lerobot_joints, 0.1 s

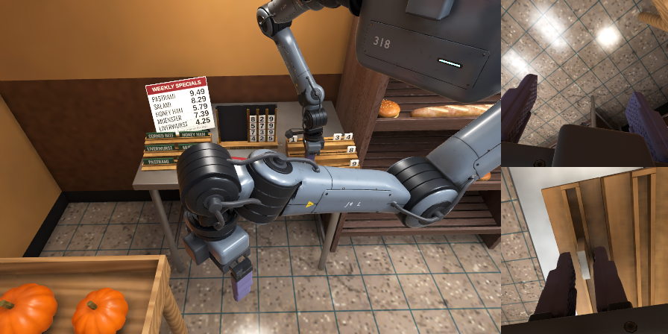R joints -32 61 -70 105 18 -39 -73, -64 -319 45, 0 0 -100, -61 -79 0, 22. L joints 38 -16 -20 75 0 -115 25, 568 -3 391, 0 0 -100, 0 -100 0, 94. Torso joints 669. Base. Camera 696 232 857, -47 -57 -68, -76 65 -2
{"right_j1.pos": -31.8, "right_j2.pos": 61.1, "right_j3.pos": -70.2, "right_j4.pos": 104.8, "right_j5.pos": 18.1, "right_j6.pos": -38.5, "right_j7.pos": -73.4, "right_grip.pos": 23, "left_j1.pos": 37.7, "left_j2.pos": -16.0, "left_j3.pos": -19.8, "left_j4.pos": 74.7, "left_j5.pos": 0.2, "left_j6.pos": -115.2, "left_j7.pos": 25.1, "left_grip.pos": 100, "t1.pos": 669.4, "forward.pos": 0.0, "left.pos": 0.0, "turn_left.pos": 0.0}

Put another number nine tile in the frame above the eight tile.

{"right_j1.pos": -31.7, "right_j2.pos": 60.8, "right_j3.pos": -70.2, "right_j4.pos": 104.4, "right_j5.pos": 17.9, "right_j6.pos": -38.4, "right_j7.pos": -73.3, "right_grip.pos": 23, "left_j1.pos": 37.7, "left_j2.pos": -16.0, "left_j3.pos": -19.8, "left_j4.pos": 74.7, "left_j5.pos": 0.2, "left_j6.pos": -115.2, "left_j7.pos": 25.1, "left_grip.pos": 100, "t1.pos": 669.4, "forward.pos": -0.1, "left.pos": 0.0, "turn_left.pos": 0.0}
